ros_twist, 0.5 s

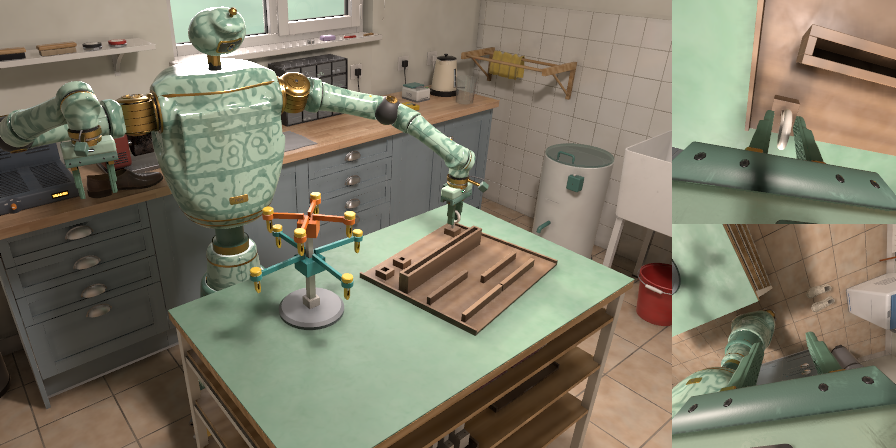R 336 -394 368, -1 0 -100, 1 -100 0, 60. L 398 640 64, 0 0 -100, 31 -95 0, 28. Base. Camera 1661 -452 904, -79 41 -47, 47 88 -1

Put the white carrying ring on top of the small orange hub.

right_twist: {linear: {x: 0.000, y: 0.000, z: 0.000}, angular: {x: 0.00, y: 0.00, z: 0.00}}
right_gripper: {position: 0.060}
left_twist: {linear: {x: -0.001, y: 0.000, z: -0.006}, angular: {x: 0.00, y: 0.01, z: 0.00}}
left_gripper: {position: 0.000}
cmd_vel: {linear: {x: 0.000, y: 0.000}, angular: {z: 0.000}}
